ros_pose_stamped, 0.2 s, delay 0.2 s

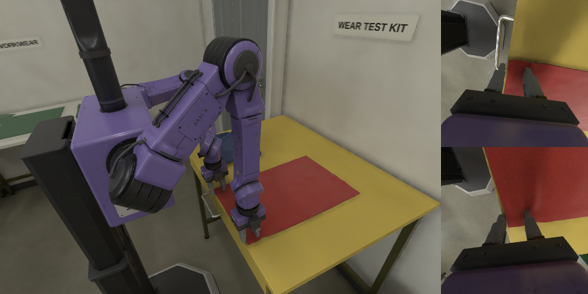R 327 -208 859, 3 0 -100, 100 1 3, 39. L 319 37 861, 4 0 -100, 100 1 4, 39. Base. Camera 93 -627 1502, 30 79 -53, 91 -40 -8
right_pose: {position: {x: 0.3269, y: -0.2085, z: 0.8585}, orientation: {x: 0.703, y: 0.711, z: 0.012, w: 0.011}}
right_gripper: {position: 0.0387}
left_pose: {position: {x: 0.3192, y: 0.0374, z: 0.8606}, orientation: {x: 0.702, y: 0.712, z: 0.016, w: 0.014}}
left_gripper: {position: 0.0389}
base: {forward: 0.0000, left: 0.0000, turn_left: 0.000}

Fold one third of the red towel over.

right_pose: {position: {x: 0.3273, y: -0.2085, z: 0.8534}, orientation: {x: 0.703, y: 0.711, z: 0.011, w: 0.011}}
left_pose: {position: {x: 0.3193, y: 0.0374, z: 0.8585}, orientation: {x: 0.702, y: 0.712, z: 0.016, w: 0.014}}
